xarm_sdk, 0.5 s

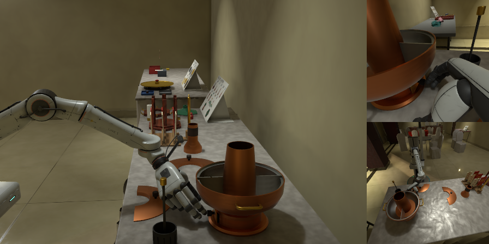R 915 52 36, 63 5 -77, 9 -100 1, 94, tips 21 8 177, 32 123 179, 9 124 178, -14 57 94, -31 56 85. Base. Camera 930 -1159 688, -5 96 -27, 100 5 -1
arm.set_servo_cartesian([914.9, 51.8, 35.7, 179.0, -39.3, 6.0])
arm.set_gripper_position(584)
arm.move_thumb(21.2, 8.4, 176.8)
arm.move_index(32.3, 122.9, 178.5)
arm.move_middle(8.8, 123.8, 178.2)
arm.move_ring(-13.9, 57.1, 94.1)
arm.move_little(-30.6, 55.6, 84.6)
base.move(0.0, 0.0, 0.0)

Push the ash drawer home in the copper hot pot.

arm.set_servo_cartesian([866.6, 45.6, 48.3, 179.6, -38.4, 7.7])
arm.set_gripper_position(408)
arm.move_thumb(21.4, 23.1, 176.9)
arm.move_index(34.1, 108.3, 178.6)
arm.move_middle(8.8, 105.9, 178.2)
arm.move_ring(-13.9, 57.2, 94.3)
arm.move_little(-30.5, 55.7, 84.1)
base.move(0.1, 0.1, 0.0)
